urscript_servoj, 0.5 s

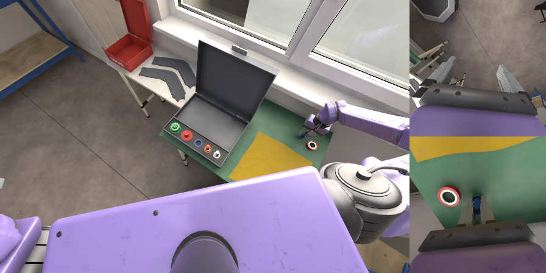R joints 56 91 83 90 76 57 -151, 337 -577 40, 0 0 -100, 72 69 0, 17. L joints 153 1 -65 118 47 -62 -65, 266 556 347, 0 0 -100, 0 100 0, 94. Torso joints 830. Base. Head -11 66. Camera 109 -12 762, 40 -8 -91, -20 -98 0
servoj([0.9751, 1.5968, 1.4433, 1.5653, 1.3337, 0.9868, -2.6442]) # right
rq_move(208) # right
servoj([2.6733, 0.0199, -1.1352, 2.0632, 0.8189, -1.0789, -1.1399]) # left
rq_move(0) # left
set_torso([0.830])
set_base([0.000, 0.000, 0.0000])
set_head([-0.1998, 1.1515])

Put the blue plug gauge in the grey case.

servoj([1.0649, 1.7147, 1.5222, 1.8573, 1.1477, 1.2012, -2.5027]) # right
rq_move(255) # right
servoj([2.6718, 0.0200, -1.1336, 2.0615, 0.8194, -1.0796, -1.1378]) # left
set_base([0.000, 0.000, -0.0002])
